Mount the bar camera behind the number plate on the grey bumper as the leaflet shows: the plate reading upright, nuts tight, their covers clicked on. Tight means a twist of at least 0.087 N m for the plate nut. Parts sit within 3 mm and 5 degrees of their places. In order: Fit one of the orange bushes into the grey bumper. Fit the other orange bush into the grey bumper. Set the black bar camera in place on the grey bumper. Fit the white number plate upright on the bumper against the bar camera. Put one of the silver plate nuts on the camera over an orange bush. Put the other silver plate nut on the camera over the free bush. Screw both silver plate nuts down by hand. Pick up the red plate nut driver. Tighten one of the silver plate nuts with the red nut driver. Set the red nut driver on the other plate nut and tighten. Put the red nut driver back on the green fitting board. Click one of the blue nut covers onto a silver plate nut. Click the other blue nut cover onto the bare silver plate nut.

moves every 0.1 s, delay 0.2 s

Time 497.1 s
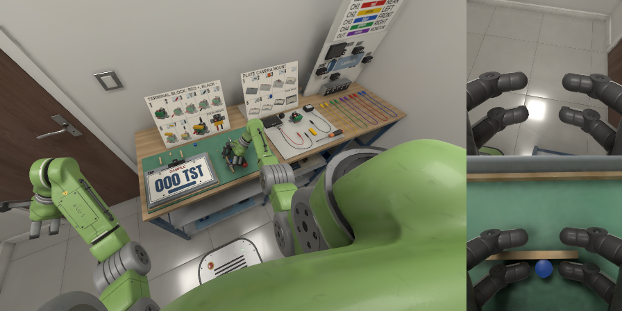C555 R492688364446581477460499592027t518479630i518522631m482521630r482478630e536619303 L346639273440571463448500585030t518523630i518477631m482477630r482523630e430628244

R501501499t500506500i500495500m500492500r500508500
Rt500505500i500495500m500490500r500510500
Rt500503500i500495500m500495500r500505500
Rt500502500i500495500m500496500r500505500
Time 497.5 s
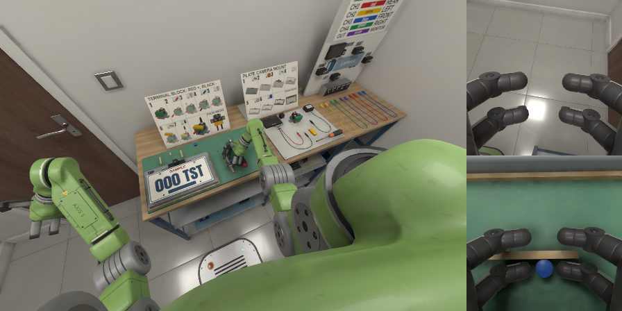C555 R492688364446581477460499592019t518483630i518518631m482517630r482480630e536619304 L346639273440571463448500585030t518523630i518477631m482477630r482523630e430628244

Rt500502500i500495500m500501500r500499500
Rt500503500m500501500
Rt500499500i500499500m500499500r500501500
Rt500500499i500497498m500495499r500504499
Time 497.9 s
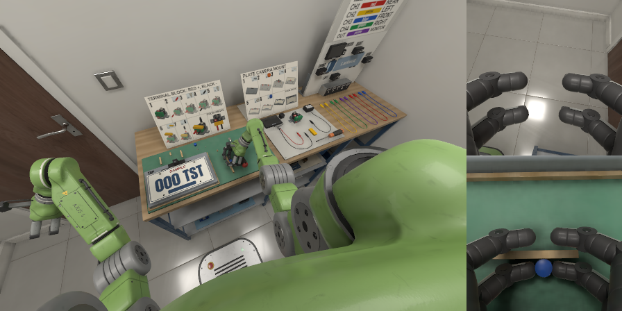C555 R492688364446581477460499592011t518486631i518513631m482515630r482483630e536619303 L346639273440571463448500585030t518523630i518477631m482477630r482523630e430628244

Rt500502498i500494496m500492497r500508497
Rt500505497i500491495m500489495r500511495
hold
Ri500496498
hold
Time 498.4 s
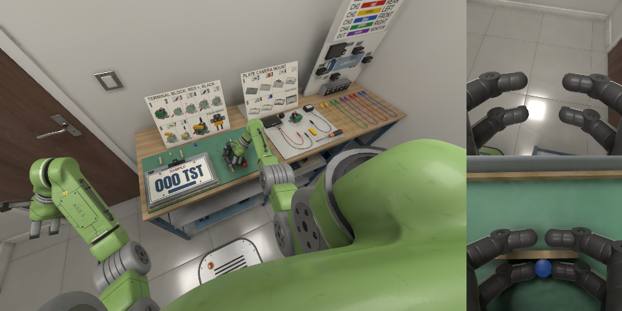C555 R492688364446581477460499592003t518488629i518507627m482513630r482484630e536619303 L346639273440571463448500585030t518523630i518477631m482477630r482523630e430628244

Ri500499500
Ri500501500m500491495r500510496
Rm500491496r500509496
Rt500499500i500501500m500492496
Ri500501501r500508497
R500499499m500493497
R500493499
R499486498500501500500m500492496
R491478497500506500500r500508496
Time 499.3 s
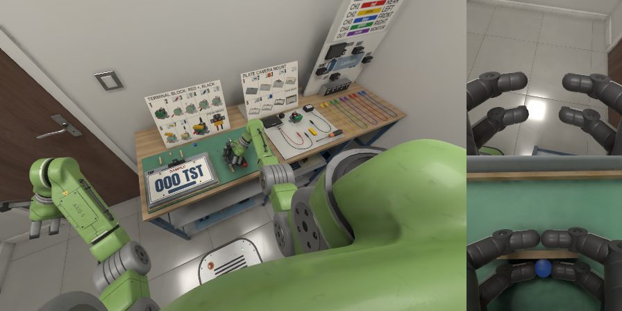C555 R492688364446581477460499592000t518489628i518505627m482513630r482484630e536619303 L346639273440571463448500585030t518523630i518477631m482477630r482523630e430628244

R481475495500512500500
R465479493500522500500
R453485491500530500500
R447489490500535501500
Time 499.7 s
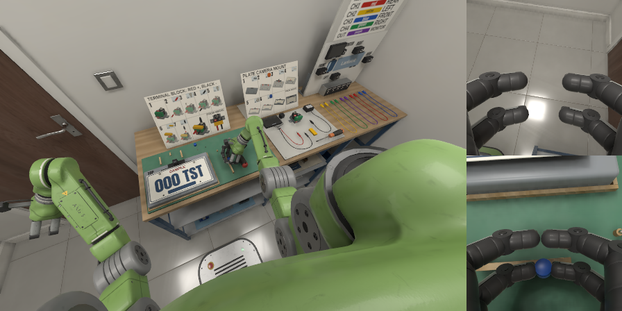C556 R488680363444581482468499595000t518489628i518506627m482513630r482484630e535618298 L346639273440571463448500585030t518523630i518477631m482477630r482523630e430628243

R447489490500536501500i500500499
R451490491500534501500
R456491492501531501500
R463492493501526501500r500509496
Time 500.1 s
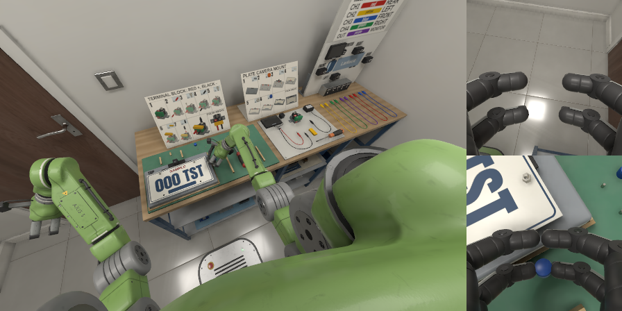C555 R468675360442581508513500599001t518489628i518506627m482513630r482484630e532620284 L346639273440571463448500585030t518523630i518477631m482477630r482523630e430628244

R470493494501522501500t500501500i500499500
R477494496501517501500m500491495
R483496496501512501500
R491497497500507501500
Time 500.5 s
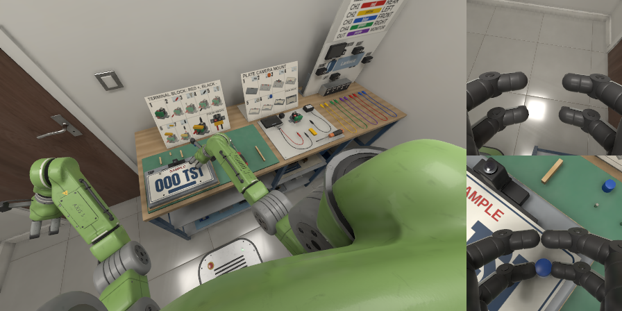C555 R452672358449581529549500587000t518489628i518505626m482513630r482485630e529619277 L346639273440571463448500585030t518523630i518477631m482477630r482523630e430628244

R497499498m500492496r500508496
Rt500499500i500501500
Rm500493496
Ri500501500
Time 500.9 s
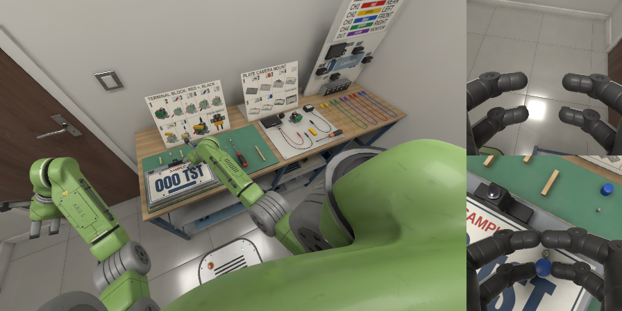C555 R447671358452581535560500580000t518490628i518505626m482513630r482485630e527619276 L346639273440571463448500585030t518523630i518477631m482477630r482523630e430628244

hold
Ri500499500m500492496
R502500500t500501500r500509496
Rm500491496
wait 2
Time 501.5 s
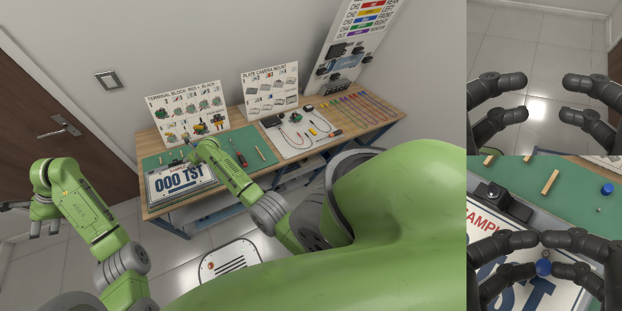C555 R448671358452581535559500581000t518489628i518505626m482513630r482485630e527619276 L346639273440571463448500585030t518523630i518477631m482477630r482523630e430628244

R498501502506500508500m500492496r500508496
R496502504512500516500t500499500i500501500
R497503504513500516500m500493496
R498501503510500513500i500501501r500507497
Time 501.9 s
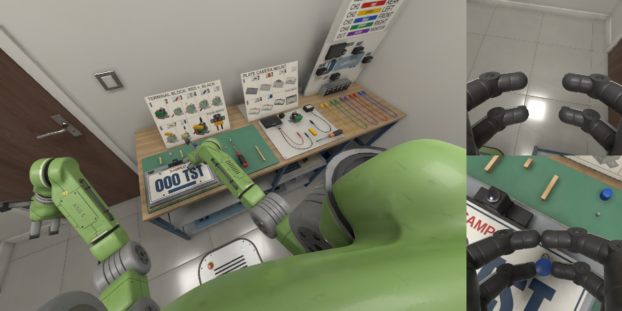C555 R447672359447575539559500581000t518490628i518505626m482513630r482485630e528620275 L346639273440571463448500585030t518523630i518477631m482477630r482523630e430628244

R499502502506500508500
R500504500m500492496r500508496
R500504500t500501500i500499500
R501504499i500499499
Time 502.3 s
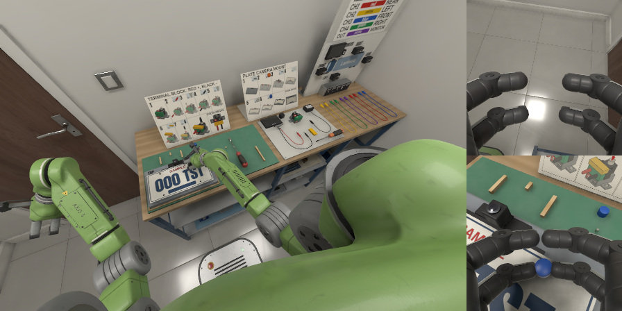C555 R445672360437562547559500581001t518489628i518506627m482513630r482485630e532626271 L346639273440571463448500585030t518523630i518477631m482477630r482523630e430628244

R501503499
R501503499
R501503499
R501502499t500499500
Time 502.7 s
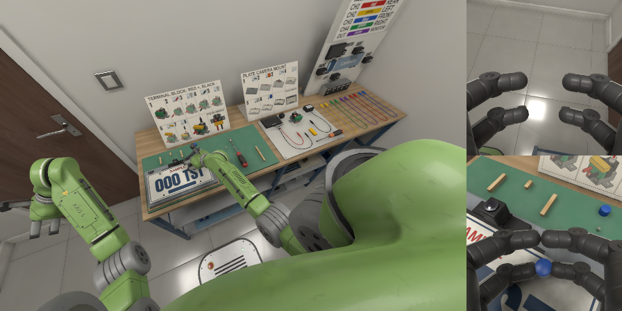C555 R445674360437561547559500581000t518490628i518505626m482513630r482484630e533626270 L346639273440571463448500585030t518523630i518477631m482477630r482523630e430628244

R501502499i500501500m500493496
hold
R501500499
Rt500501500i500499500m500492496
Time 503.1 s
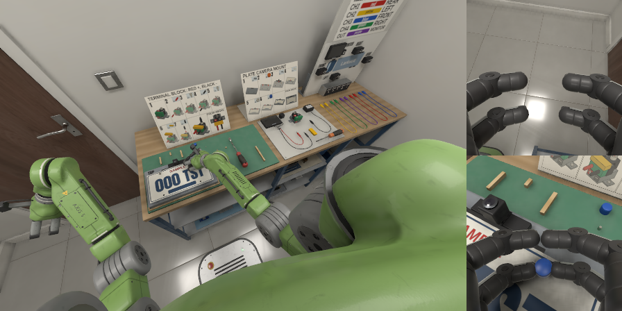C555 R445675360437561547559500581001t518489628i518506626m482513630r482485630e533627271 L346639273440571463448500585030t518523630i518477631m482477630r482523630e430628244

Rm500491496r500509496
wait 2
Rt500498501i500503501m500495497r500506497
Rt500494502i500510503m500502499r500500499
Rt500491502i500514504m500506500r500496500
Rt500492502i500512503m500507501r500495501
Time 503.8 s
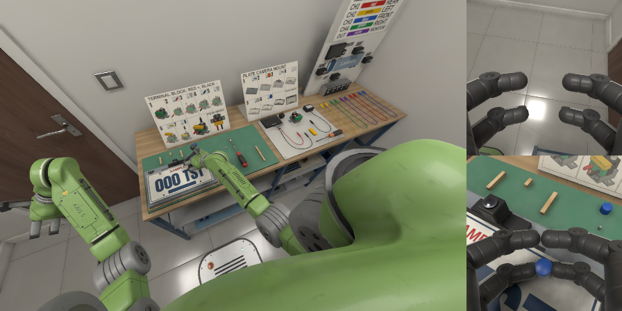C555 R445675360437561547559500581001t518489628i518506627m482513630r482485630e533627270 L346639273440571463448500585030t518523630i518477631m482477630r482523630e430628244

Rm500506501r500495501
Rm500503501r500498501
Rm500501500
hold
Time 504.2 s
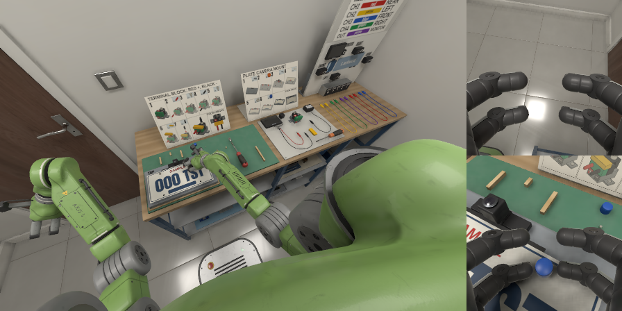C555 R445675360437561547559500581023t518480631i518519630m482520631r482480631e533627270 L346639273440571463448500585030t518523630i518477631m482477630r482523630e430628244

Rm500499500
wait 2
R501494500
R501489500
R502487502
R503490504
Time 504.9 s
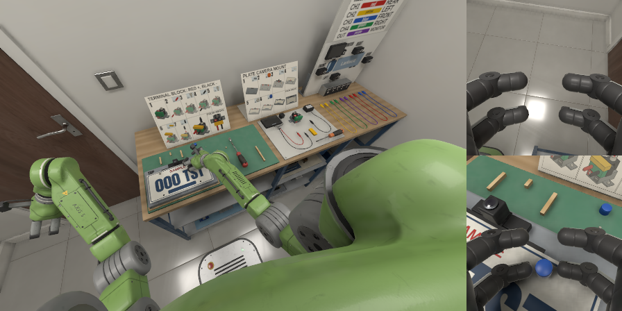C555 R445674360436561547559500581024t518479631i518520630m482520631r482480631e533627270 L346639273440571463448500585030t518523630i518477631m482477630r482523630e430628244

R506494509
R508498511
R506503507
R503505503
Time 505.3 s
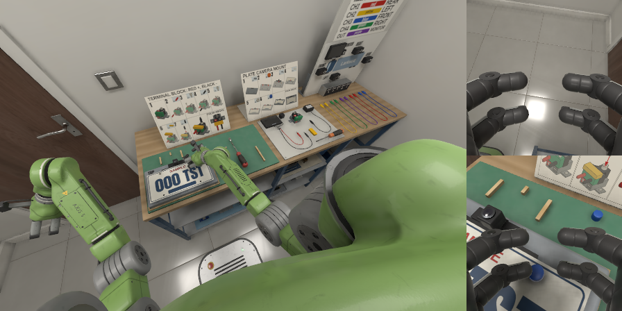C555 R447671363436561547559500581024t518479631i518520630m482520631r482480631e532626271 L346639273440571463448500585030t518523630i518477631m482477630r482523630e430628244

R501505500
R501506498
R501508498
R502509499
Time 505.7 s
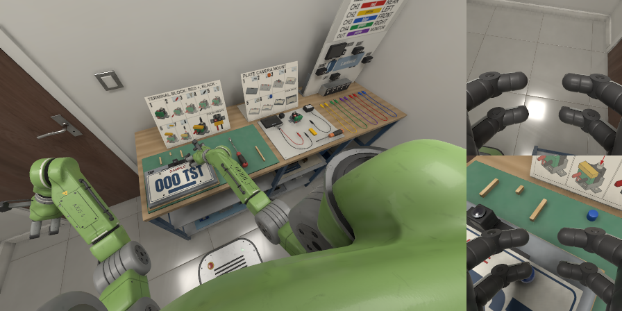C555 R447672365436561547559500581024t518479631i518520630m482520631r482480630e532626273 L346639273440571463448500585030t518523630i518477631m482477630r482523630e430628244

hold
hold
R502502498
R502497497r500500502
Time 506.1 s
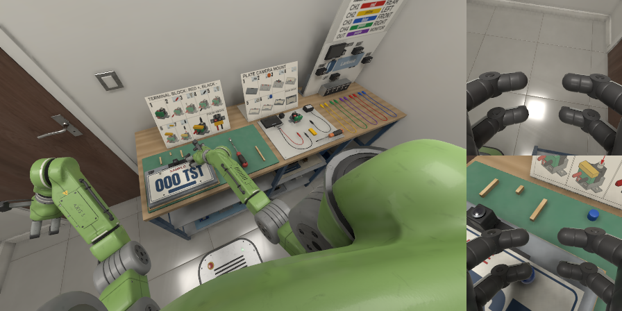C555 R447672365436561547559500580024t518479631i518520630m482520631r482480630e532626273 L346639273440571463448500585030t518523630i518477631m482477630r482523630e430628245

R498495494
R495495490
R494498489
R495503490r500500499
